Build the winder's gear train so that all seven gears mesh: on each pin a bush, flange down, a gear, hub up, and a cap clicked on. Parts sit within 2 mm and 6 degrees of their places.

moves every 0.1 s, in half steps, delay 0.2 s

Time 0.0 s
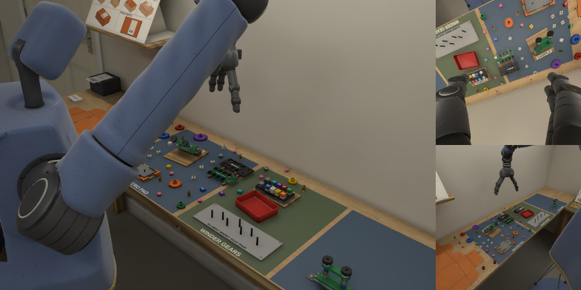C529 R508654599500600500464500593152t500408677i515590678m485590678e510551488

R497498499
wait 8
Rt500501500i500499500m500499500
R498494501t500509500i500491500m500491500
R498490501t500512500i500488500m500488500
Rt500511500i500489500m500489500
Rt500509499i500490499m500490499
Rt500507499i500489499m500489499
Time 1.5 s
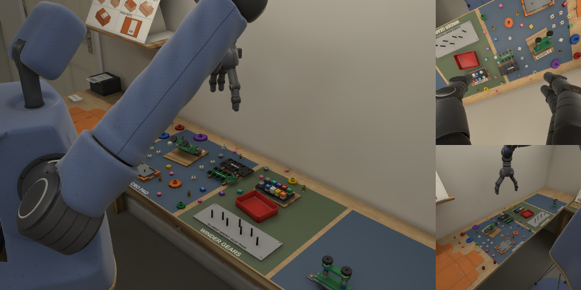C529 R508653599500600500464500593136t500420677i515578679m485578679e509551487

Rt500506500i500489500m500489500
Rt500506500i500488500m500488500
Rt500507500i500488500m500488500
R496498500t500508500i500488500m500488500
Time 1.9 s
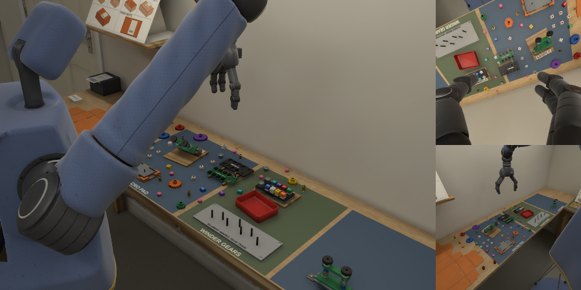C529 R508653599500600500464500593112t500429677i515563678m485563678e509551488

R494496501t500508500i500488500m500488500
Rt500509500i500488499m500488499
Rt500509500i500488494m500488494
Rt500509500i500488488m500488488
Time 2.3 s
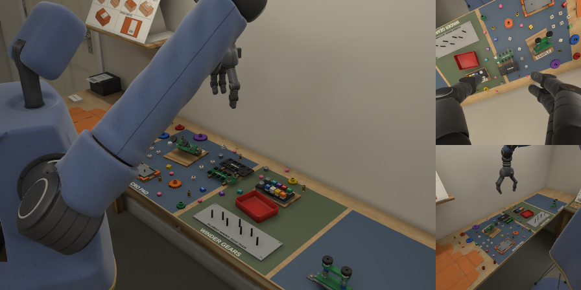C529 R507653599500600500464500593091t500437677i515551678m485551678e509550488

Rt500509500i500487484m500487484
Rt500510499i500489488m500489488
R497500499t500512492i500489493m500489493
Rt500512488i500490498m500490498e508498503
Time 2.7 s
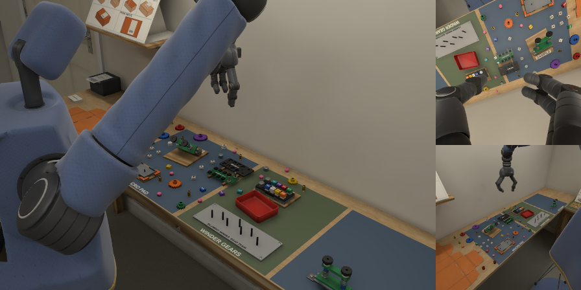C529 R507653599500600500464500593063t500449677i515534662m485534662e509550488

Rt500512484i500488499m500488499e512492505
Rt500511489i500495500m500495500e514488506
Rt500509494i500495500m500495500e517488507
Rt500507498i500497500m500497500e517486507
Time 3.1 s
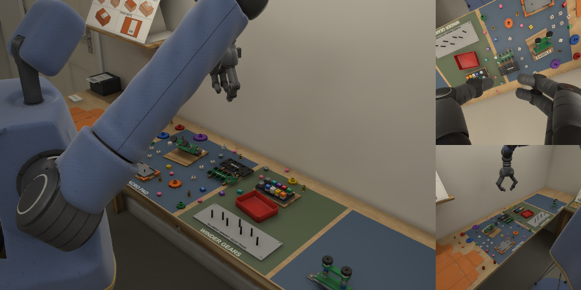C529 R507653599500600500464500593035t500465661i515522660m485522660e511549488

Rt500506499e517484507
R497500499t500505500e520486508
Rt500507500e520484508
Re518484509
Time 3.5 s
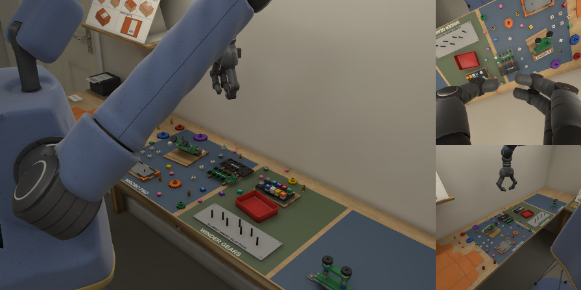C529 R507653599500600500464500593023t500474659i515519660m485519660e514545489

Rt500502500e518484509
Rt500501499i500498499m500498499e515486508
Rt500499500i500499500m500499500e513488507
R497498499t500502499i500498499m500498499e510492506
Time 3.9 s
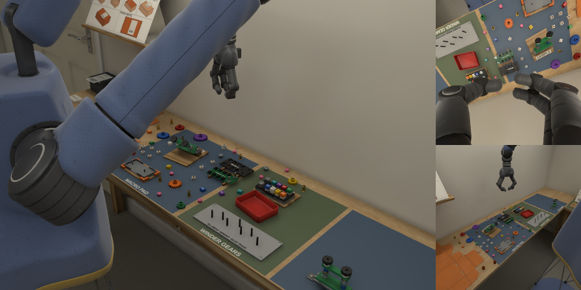C529 R507653599500600500464500593019t500477659i515519660m485519660e517540491

Rt500501500i500501500m500501500e509494504
R498496501t500502500
Ri500501501m500501501
hold
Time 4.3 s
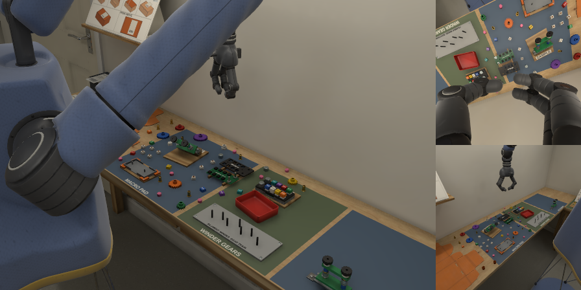C529 R507653599500600500464500593018t500478658i515519660m485519660e519538491

hold
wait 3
R499498498
R501498497 B499501500
R500498496 B499502500
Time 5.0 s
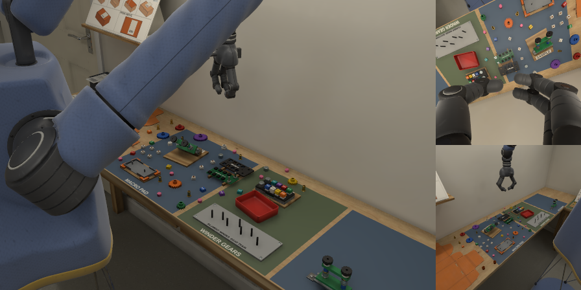C529 R507653599500600500464500593018t500479658i515519660m485519660e519539491

R500496496 B498503500
R504496496 B498503501
R506498495 B498504501
R507498492 B497504501
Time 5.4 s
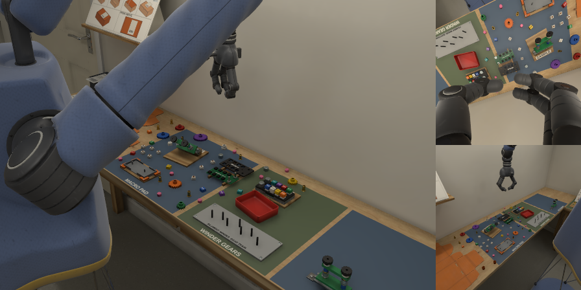C529 R507653598500600500464500593018t500479658i515519660m485519660e518538491

R509498491 B497505500
R509498491 B496505500
R511498490 B496506501
R511498490 B496507501
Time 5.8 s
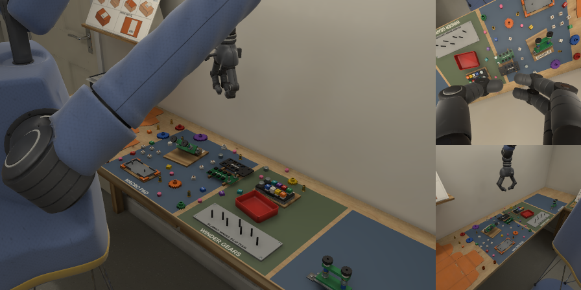C529 R508653598500600500464500593018t500479658i515519660m485519660e518538491

R513498489 B495508501
R514498488 B495508501
R513498487500502500500 B495508501
R517496485 B494509501
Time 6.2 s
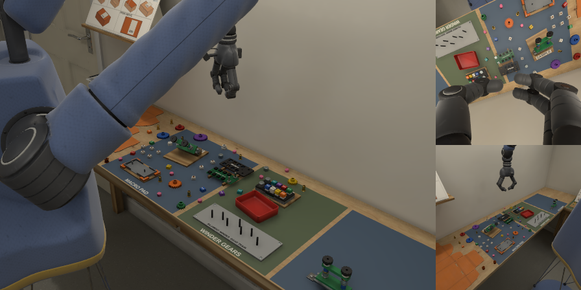C529 R507653598500600500464500593018t500479658i515519660m485519660e516539491

R519498484 B493509501
R517498485e508496489 B493510501
R519498484 B494510501
R521498483 B493511501
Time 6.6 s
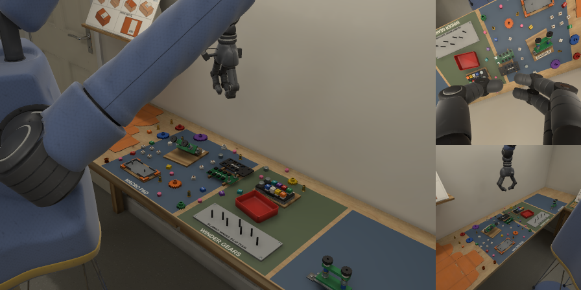C529 R507652598500600500464500593018t500479658i515519660m485519660e514538490

R522500482 B493511502
R522498482 B492512502
R521498480499502498500 B492512502
R523498479 B492512501
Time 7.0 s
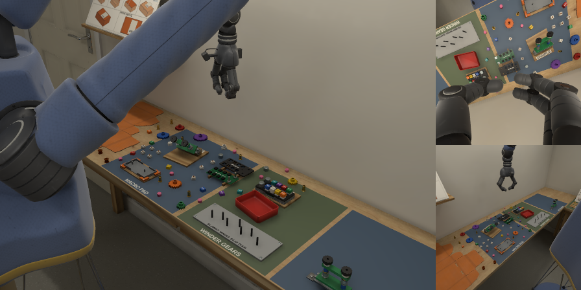C529 R508653598499600500464500593018t500479658i515519660m485519660e512538490

R523498479 B492513501
R528498479 B491513501
R528498479 B491513502
R527496478e508498480 B491514502
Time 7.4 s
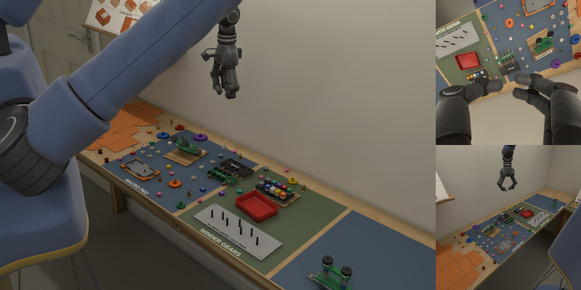C529 R508653598500600500465500594018t500479658i515519660m485519660e509538490

R527498478e508498480 B491514502
R525498479500502500500e508502480 B491514502
R527498478 B490515502
R530498476 B490515501
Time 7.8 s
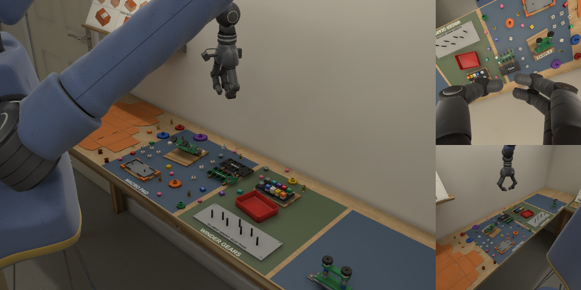C529 R508653598500600500465500593018t500479658i515519660m485519660e505537490

R529496477 B490515501
R528498475 B491515502
R529498477 B490515502
R529498477 B490515502
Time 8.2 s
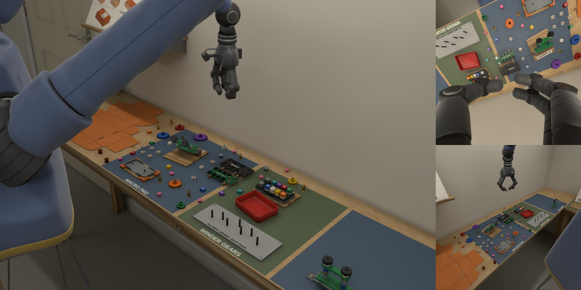C529 R508653597500600500464500593018t500479658i515519660m485519660e501538490

R529498477499502498500 B490515502
R529498477e507500483 B490515502
R530498476e507500483 B490515502
R530496474e508502480 B490515502
